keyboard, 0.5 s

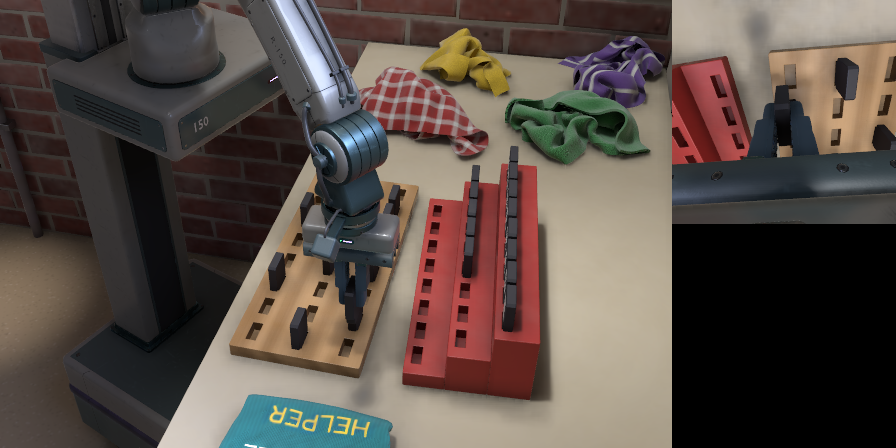R 3 708 766, 1 100 0, -97 1 25, 11. Base. Camera 821, -2 61 79, 100 3 0

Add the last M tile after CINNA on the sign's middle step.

> d103 r23 w36 q3 x11
